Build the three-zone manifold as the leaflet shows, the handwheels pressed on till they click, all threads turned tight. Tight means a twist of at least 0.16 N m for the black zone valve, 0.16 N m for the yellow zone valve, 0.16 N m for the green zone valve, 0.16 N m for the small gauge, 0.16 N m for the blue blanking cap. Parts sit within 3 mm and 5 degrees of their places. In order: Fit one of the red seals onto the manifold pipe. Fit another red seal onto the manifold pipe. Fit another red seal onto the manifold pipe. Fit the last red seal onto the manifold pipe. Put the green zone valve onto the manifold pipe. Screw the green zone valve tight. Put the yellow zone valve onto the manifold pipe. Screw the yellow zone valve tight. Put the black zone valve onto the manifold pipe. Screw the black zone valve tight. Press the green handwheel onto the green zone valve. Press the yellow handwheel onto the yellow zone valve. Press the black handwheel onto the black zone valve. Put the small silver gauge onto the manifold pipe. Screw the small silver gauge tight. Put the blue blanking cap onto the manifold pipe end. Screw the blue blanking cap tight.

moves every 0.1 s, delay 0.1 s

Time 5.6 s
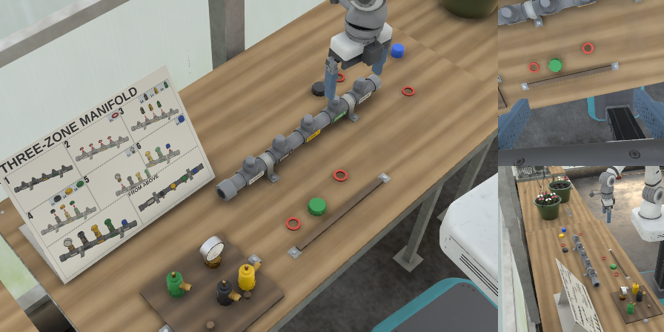C552 R544723475499600500582500558110e621622443

hold
B503500506
B510500520
B519501541
R498501500 B526501561
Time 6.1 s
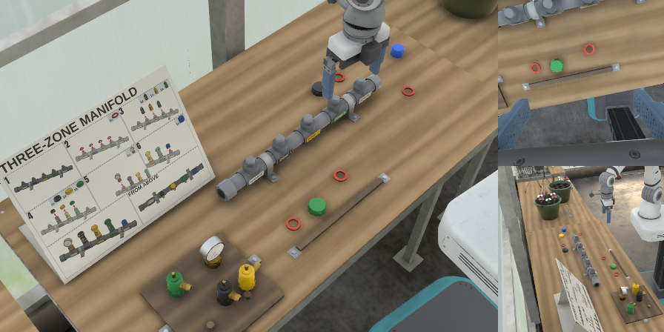C552 R542723475499600500580501559110e620622444

B530502575
R500500499 B530502579
B527503574
B519504558
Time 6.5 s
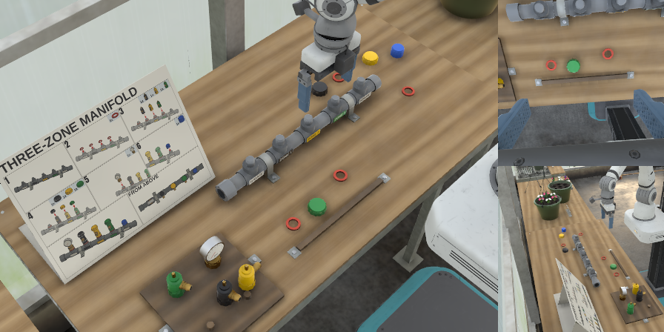C552 R529723467499600500571500570110e611622448

B509504535
R502499500
hold
R500500501
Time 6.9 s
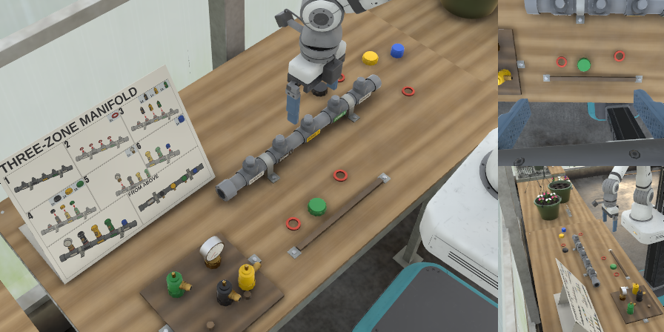C552 R524723462499600500565500576110e606622449

hold
hold
hold
hold
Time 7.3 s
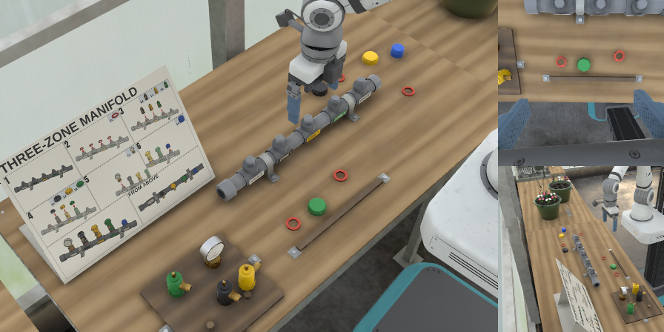C552 R524723462499600500565500576110e606622449

hold
R504511503500500500460 B500500500
R508523506500501499460
R512535509500502499460
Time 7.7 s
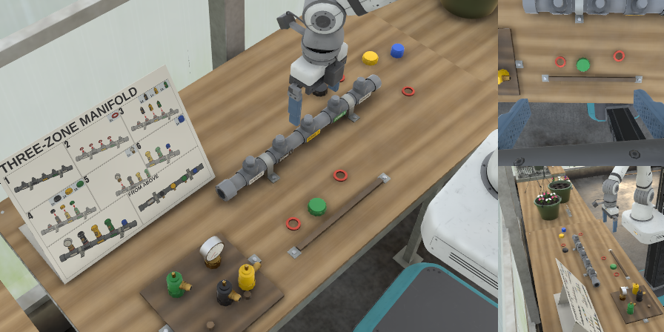C552 R525725462499600500565500576110e606622449

R514542511500502500500
R516547512500502500460
R517547512500502500460
R516547512500502500468
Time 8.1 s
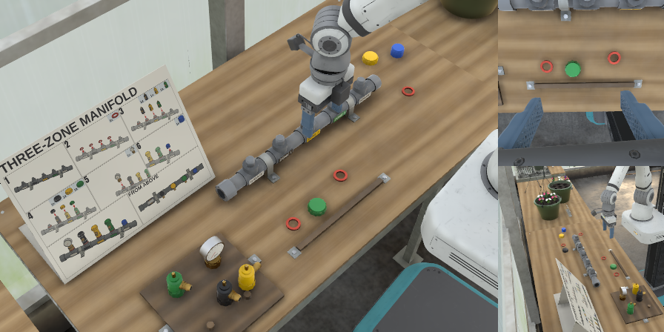C552 R531744467500600500568500574078e600624452

R516547512500502500500
R516547512500502500500
R516547512500502500500
R517547512501502501500
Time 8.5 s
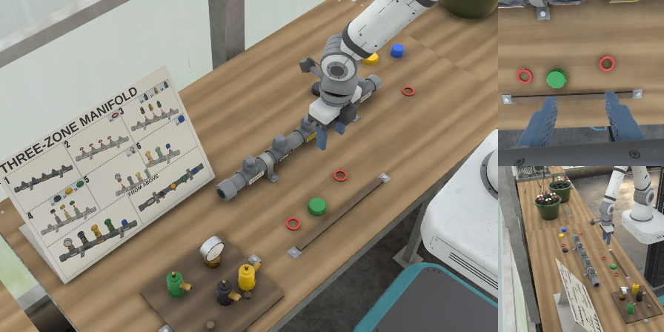C552 R537764472500600499570500572051e590629457

R517547512501502501500
R516547512500502500500
R515545512500502500500
R513538510
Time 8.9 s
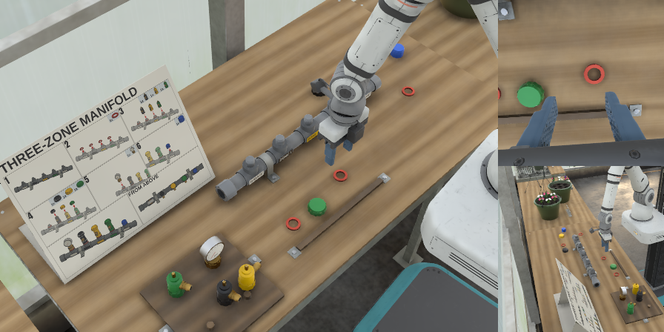C552 R544784477500600500572500569051e578637465

R511529507500501500500
R506516504
hold
hold
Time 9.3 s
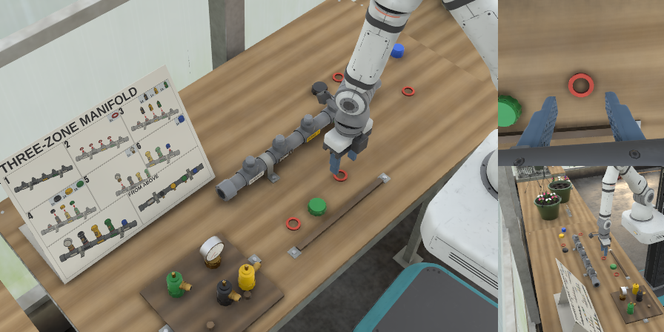C552 R547794480500600500573500569051e569645471

hold
hold
R500508500
R500516500
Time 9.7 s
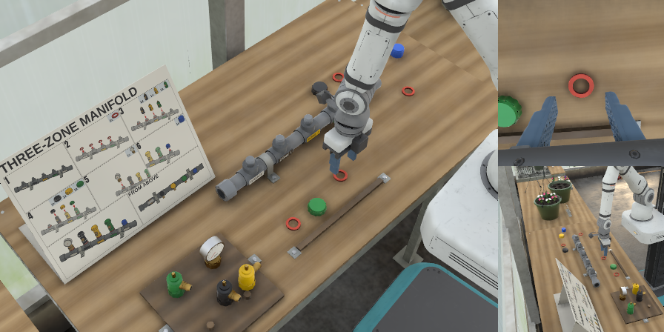C552 R547794480500600500573500569051e569645471

R500520500
R500519500
R501516500
R500512500
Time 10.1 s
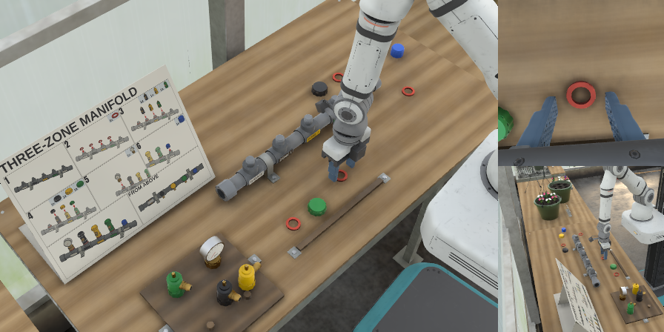C552 R547802480500600500573500569051e564651474

R500506500
R500502500
hold
hold
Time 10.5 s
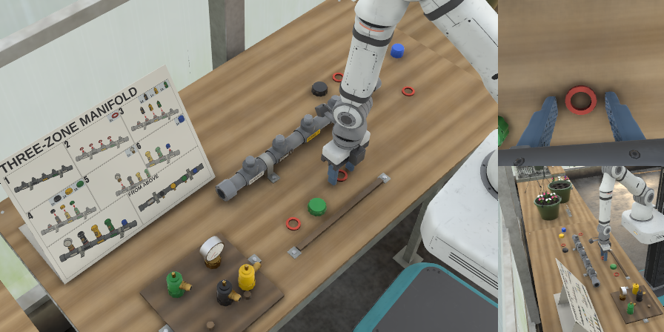C552 R547804480500600500573500569051e562654475

R500501500
hold
hold
R500500500
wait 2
R500500500500500500472
hold
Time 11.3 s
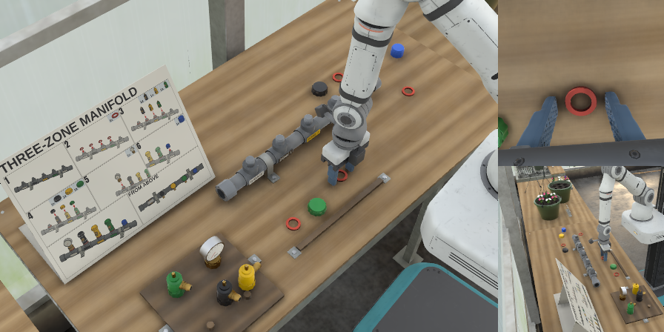C552 R547805480500600500573500569051e561655475

hold
hold
hold
hold
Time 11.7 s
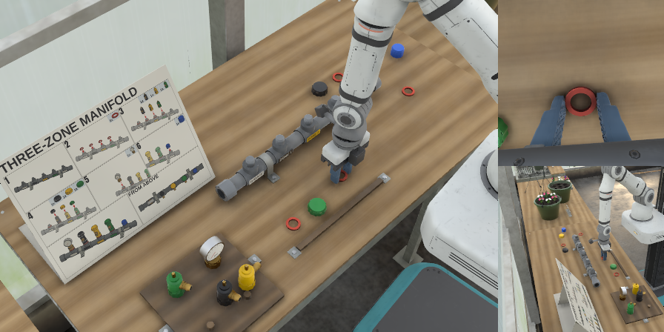C552 R547805480500600500573500569033e561655475

hold
hold
R499486501
R497471504
R492459512
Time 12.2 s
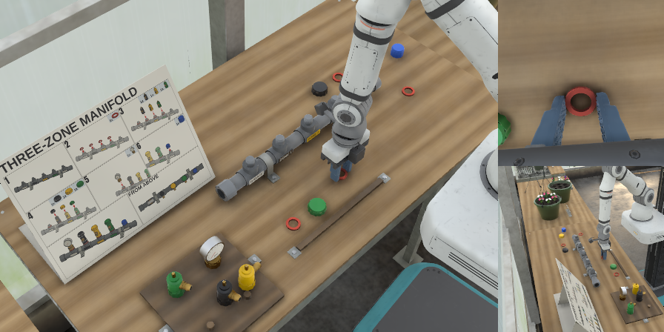C552 R547801481500600500573500569032e562653475

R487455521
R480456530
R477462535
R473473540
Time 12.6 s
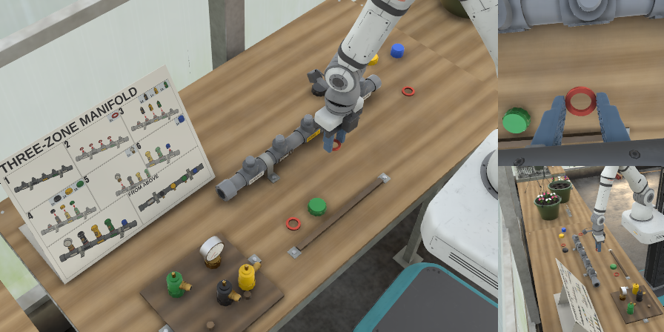C552 R541783490500600500573500569032e575641473

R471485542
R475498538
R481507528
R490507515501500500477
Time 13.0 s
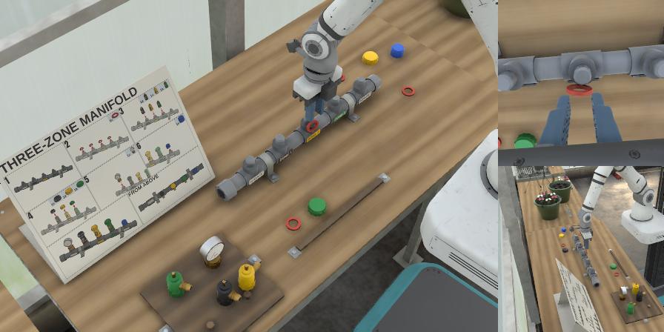C552 R530779506500600499573500569023e576643478

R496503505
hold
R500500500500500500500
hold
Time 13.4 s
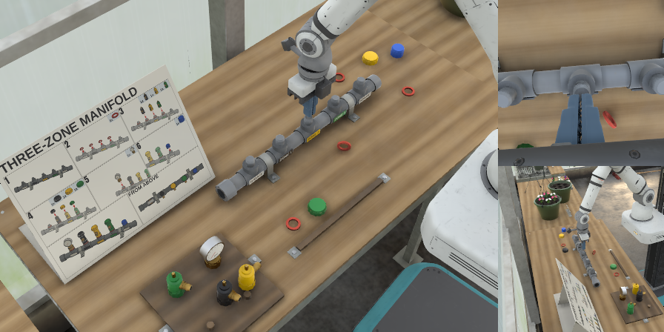C552 R528780508500600500573500569001e574646480

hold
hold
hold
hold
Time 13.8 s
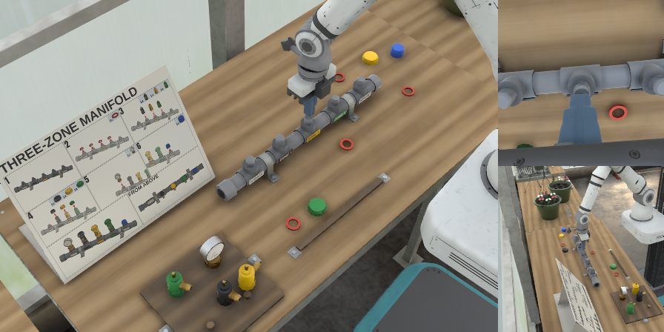C552 R528780508501600500573500569000e574646481

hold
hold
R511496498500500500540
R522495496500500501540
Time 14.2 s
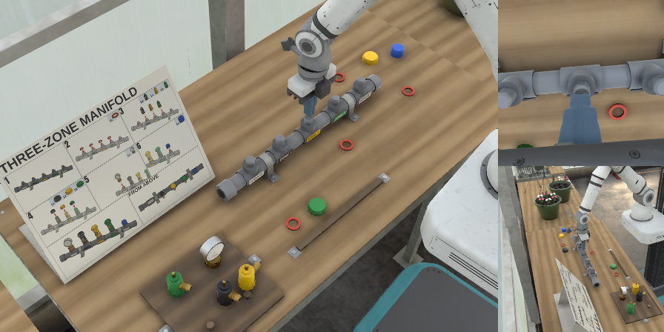C552 R528780508501600500573500569000e574646481

R533504494500500501540
R539517493500500500540
R539529493500500499535
R535533493
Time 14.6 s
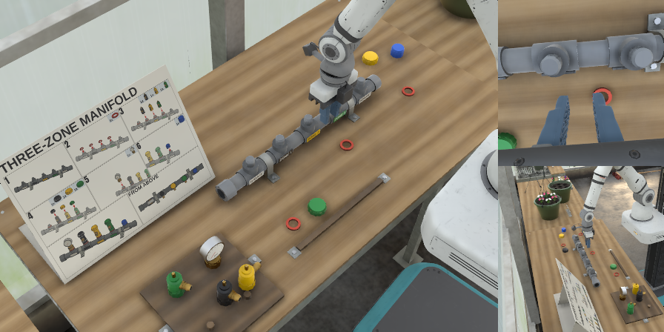C552 R542784506500600500573500569029e578643481

R528530494500500500500
R521523496
R511512498
R504504499
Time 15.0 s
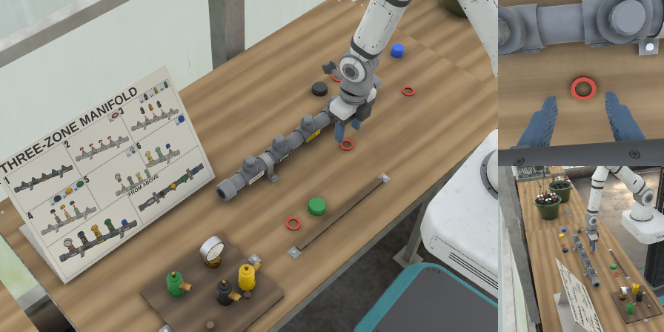C552 R553795504500600500573500569051e576647487

R500500500
hold
R500502501
R500511501
R500520500
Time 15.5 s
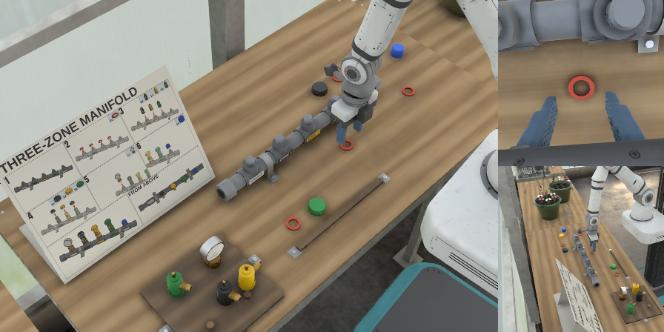C552 R553796504500600500573500569051e575648488

R500522500
R500518500
R501510500
hold
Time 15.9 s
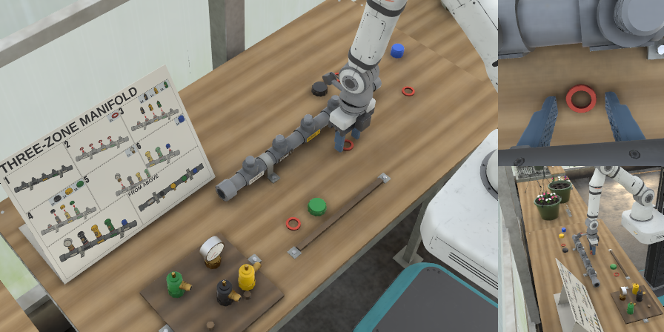C552 R553804504500600500573500569051e571655491

hold
hold
R500500500500500500472
hold
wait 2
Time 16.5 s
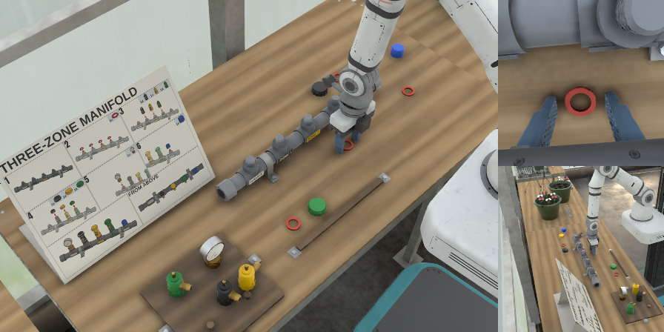C552 R553805504500600500573500569050e570656492

hold
hold
hold
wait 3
R499488500
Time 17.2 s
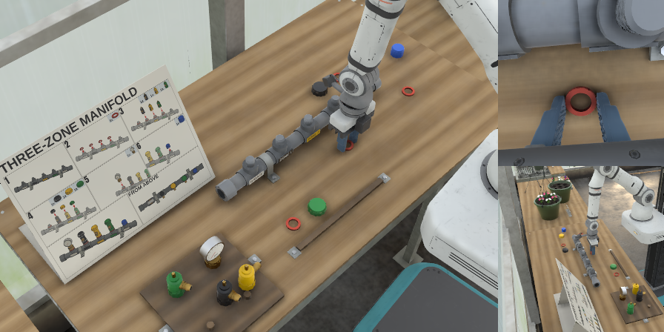C552 R553805504500600500573500569033e570656492

R497475500
R490463501
R484458503
R476457505
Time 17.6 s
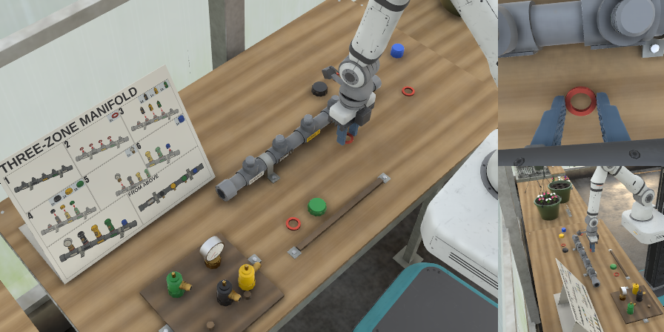C552 R551796504500600500573500569033e574649488

R471461506
R464471506
R459483507
R463497507
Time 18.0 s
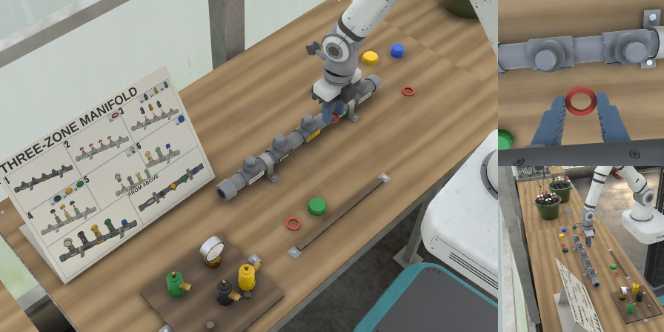C552 R542781506500600500573500569033e579642481

R474507505
R487507503
R495503501
hold
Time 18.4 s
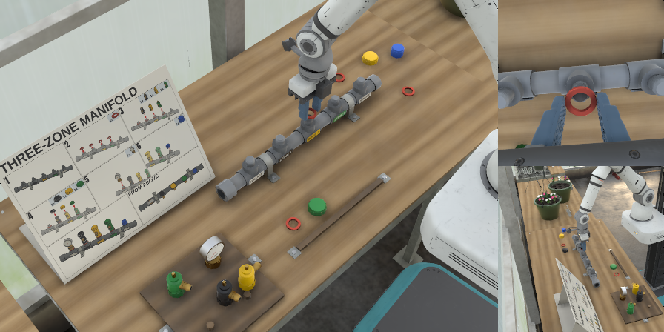C552 R528781508500600500573500569033e574646481

hold
R500502500
R500505500
R501508500
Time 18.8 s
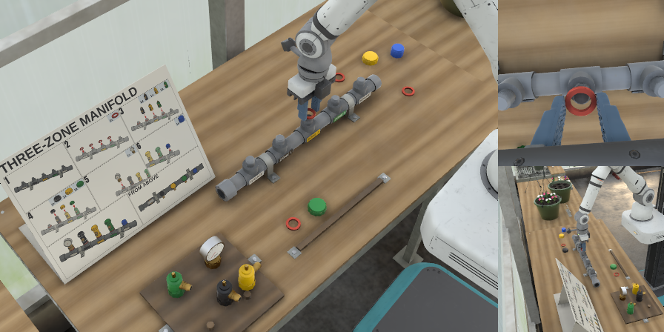C552 R528781508500600500573500569033e573646481

R501509500
R501510500
R500511500
R500515500
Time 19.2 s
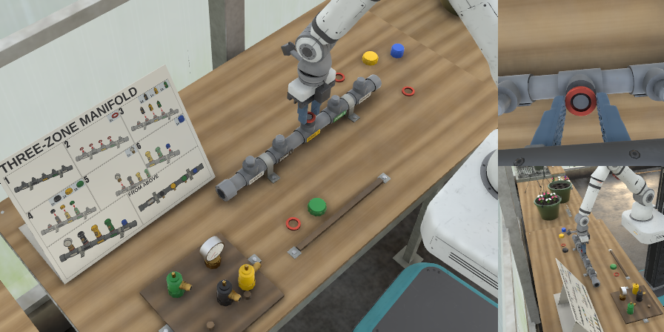C552 R528784508500600500573500569033e572648482

R500518500
R500518500
R501516500
R501512500
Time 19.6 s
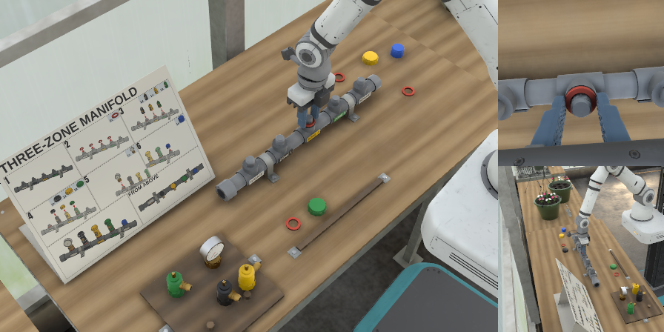C552 R528788508500600500573500569033e570651483

hold
R501504500
R501499500
R501498500
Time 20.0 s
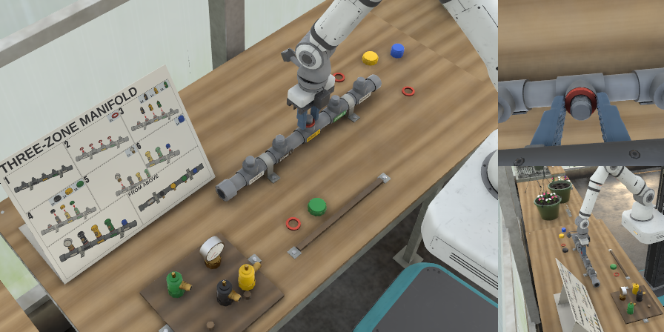C552 R528789508499600500573500569033e569651484

hold
hold
R501498500500500500517
hold
hold
